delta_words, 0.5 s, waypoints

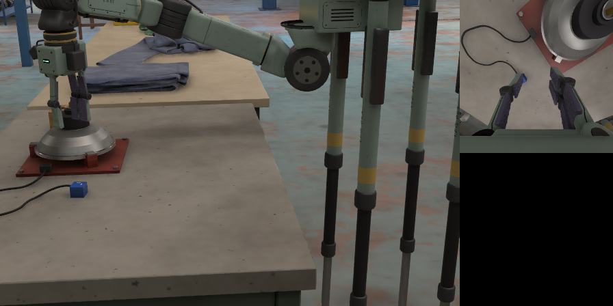R -335 340 1202, 1 100 0, 53 -1 85, 50. Base. Camera 484, -1 33 94, 100 2 0

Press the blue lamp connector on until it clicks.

R right 19 down 79 near 78 ccw 28 B500500500
